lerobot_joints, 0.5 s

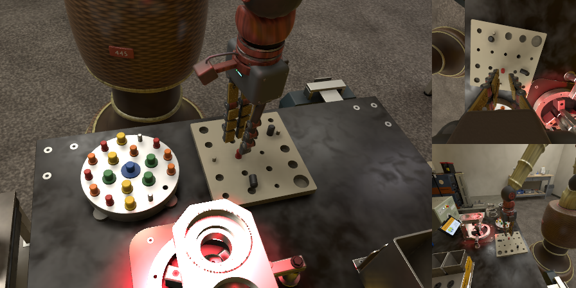R joints -33 19 37 89 0 34 -90, 497 304 77, 0 0 -100, 84 55 0, 24. Torso joints 143. Base. Camera 920 265 547, -65 0 -76, -10 99 8
{"j1.pos": -33.1, "j2.pos": 19.4, "j3.pos": 37.0, "j4.pos": 89.2, "j5.pos": -0.2, "j6.pos": 34.0, "j7.pos": -90.0, "grip.pos": 18, "t1.pos": 143.3, "forward.pos": 0.0, "left.pos": 0.0, "turn_left.pos": 0.0}

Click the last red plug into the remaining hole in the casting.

{"j1.pos": -33.6, "j2.pos": 20.3, "j3.pos": 37.6, "j4.pos": 88.8, "j5.pos": 0.0, "j6.pos": 32.7, "j7.pos": -96.1, "grip.pos": 18, "t1.pos": 143.3, "forward.pos": 0.0, "left.pos": 0.0, "turn_left.pos": 0.0}
